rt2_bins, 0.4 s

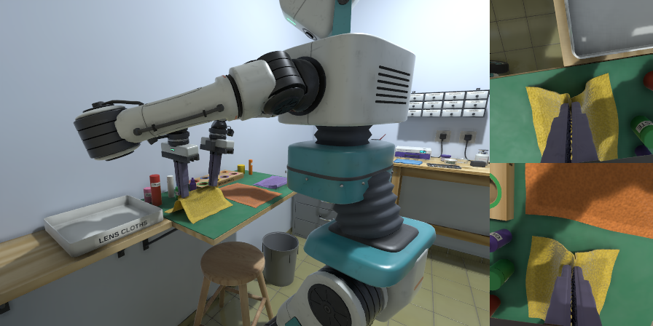R 458 147 81, 1 15 -99, -97 -25 -5, 3. L 423 280 80, 7 -6 -100, 97 25 5, 3. Base. Camera -274 572 336, 77 -61 -21, -62 -78 -1

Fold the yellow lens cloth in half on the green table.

0 151 134 150 130 119 127 247 151 134 150 130 117 128 247 128 128 128
